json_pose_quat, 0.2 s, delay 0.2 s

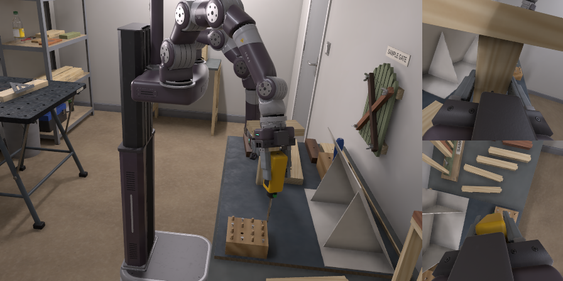R 403 -612 1116, 15 -35 -93, -92 -40 0, 46. L 420 -210 994, 26 -96 2, -96 -26 0, 70. Base. Camera 281 -1456 1572, -6 91 -41, 99 9 6
{"right": {"position": [0.403, -0.612, 1.116], "rotation": [0.105, 0.821, -0.537, 0.161], "gripper": 0.046}, "left": {"position": [0.420, -0.210, 0.994], "rotation": [0.433, 0.557, -0.426, 0.567], "gripper": 0.070}, "base": [0.000, 0.000, 0.000]}

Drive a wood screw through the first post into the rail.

{"right": {"position": [0.399, -0.629, 1.095], "rotation": [0.106, 0.818, -0.541, 0.164], "gripper": 0.036}, "left": {"position": [0.421, -0.209, 0.993], "rotation": [0.434, 0.555, -0.424, 0.569], "gripper": 0.059}}
